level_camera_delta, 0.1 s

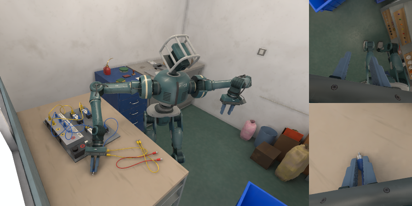R -265 802 569, 3 66 -75, -100 -1 -4, 12. L 505 561 862, -3 100 1, -100 -3 -5, 40. Base. Camera 817, 4 52 85, 100 -8 0

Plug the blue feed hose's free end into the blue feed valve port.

R496490501502504496488 L499500499500500500500 B500500500
